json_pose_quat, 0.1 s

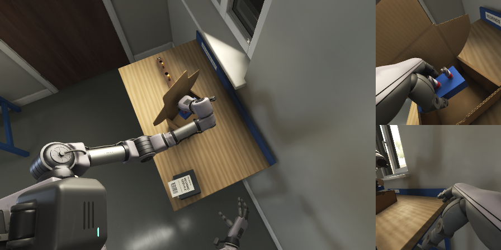R 532 -129 888, 12 79 -60, 93 13 35, 96, tips 15 -12 123, 26 105 124, 5 106 125, -16 106 122, -40 102 103. L 557 394 943, 0 0 -100, 36 -93 0, 41, tips 15 -18 124, 23 -75 125, 5 -75 125, -13 -74 122, -34 -73 110. Base. Camera 377 -79 2026, 12 34 -93, 91 -41 -3
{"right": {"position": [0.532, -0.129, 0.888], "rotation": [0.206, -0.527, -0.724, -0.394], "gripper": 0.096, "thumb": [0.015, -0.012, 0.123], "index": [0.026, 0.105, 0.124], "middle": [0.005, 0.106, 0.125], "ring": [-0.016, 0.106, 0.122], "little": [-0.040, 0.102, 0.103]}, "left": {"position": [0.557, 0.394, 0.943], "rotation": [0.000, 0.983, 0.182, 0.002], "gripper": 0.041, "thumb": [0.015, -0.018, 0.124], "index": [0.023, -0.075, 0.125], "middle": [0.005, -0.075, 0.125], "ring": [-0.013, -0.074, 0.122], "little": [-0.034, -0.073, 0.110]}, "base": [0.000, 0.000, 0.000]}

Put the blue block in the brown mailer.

{"left": {"position": [0.557, 0.395, 0.940], "rotation": [0.000, 0.984, 0.178, 0.002], "gripper": 0.027, "thumb": [0.019, -0.064, 0.106], "index": [0.021, -0.049, 0.117], "middle": [0.005, -0.060, 0.121], "ring": [-0.013, -0.069, 0.121], "little": [-0.034, -0.071, 0.109]}}
